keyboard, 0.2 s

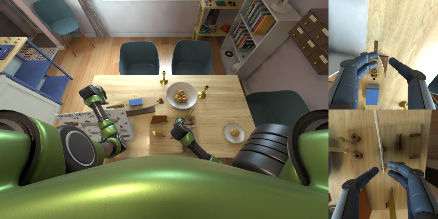R 136 812 207, 25 97 2, 6 0 -100, 19, tips 0 -19 146, 12 17 147, -12 18 147. L -467 770 423, -6 100 1, -20 -2 98, 24, tips 0 21 145, 12 -20 146, -12 -19 146. Base. Head 0 66. Camera 1732, 0 91 41, 100 0 0

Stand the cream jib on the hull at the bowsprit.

R> d1 f1 x1 L> x1
